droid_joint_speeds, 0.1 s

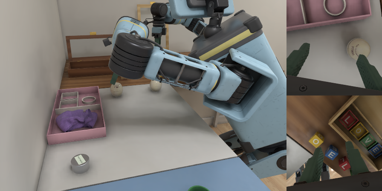R joints 151 61 -89 115 111 -105 58, 441 -299 162, 0 0 -100, -2 -100 0, 40. L joints 148 33 -94 112 -92 87 -93, 530 121 125, 38 3 -93, 14 -99 3, 84. Torso joints 263. Base. Camera 187 914 452, 24 -87 -44, -96 -27 1

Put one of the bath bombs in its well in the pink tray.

[0.00, 0.00, 0.00, 0.01, 0.00, 0.00, 0.01, 0.64, 0.03, -0.48, 0.05, 0.20, -0.33, -0.03, 0.39, 0.24, 0.000, 0.000, 0.000, 0.00]
